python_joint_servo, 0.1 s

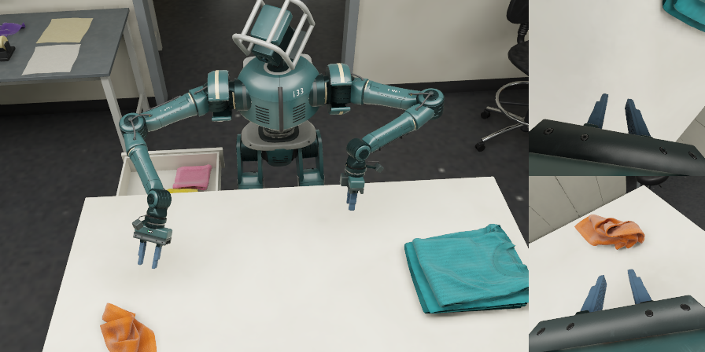R joints 84 68 -98 92 -131 51 62, 587 -458 920, 62 -25 -74, -34 -94 3, 38. L joints 103 63 -111 130 -104 69 -21, 397 220 932, 26 -8 -96, 96 0 26, 31. Torso joints 386. Base. Camera 1572 -74 2281, -70 0 -71, 4 100 -4
right.servo_j([1.466, 1.188, -1.709, 1.607, -2.291, 0.898, 1.080])
right.gripper.move(0.038)
left.servo_j([1.802, 1.106, -1.944, 2.269, -1.819, 1.197, -0.374])
left.gripper.move(0.031)
torso.move(0.386)
base.move(0.000, 0.000, 0.000)

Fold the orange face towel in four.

right.servo_j([1.427, 1.138, -1.697, 1.530, -2.398, 0.855, 1.180])
